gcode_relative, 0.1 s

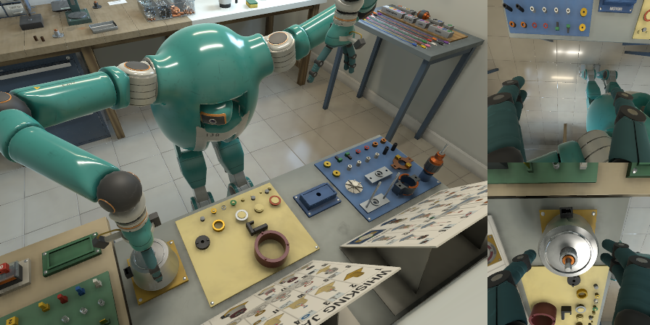R 485 -346 84, 0 -1 -100, -100 -5 0, 100, tips 0 -60 145, 12 58 147, -12 58 147. L 259 314 274, 0 0 -100, 0 -100 0, 126, tips 0 75 145, 12 -74 147, -12 -74 147. Base. Camera 849 -295 709, -61 32 -72, 46 89 1

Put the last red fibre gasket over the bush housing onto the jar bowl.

T1 G91 G1 X-0.8 Y5.6 Z8.7 A0.0 B0.0 C0.0 S87.2
T1 M100 (thumb) 0.0 7.6 0.0
T1 M100 (index) 0.0 -6.2 0.0
T1 M100 (middle) 0.0 -6.2 0.0
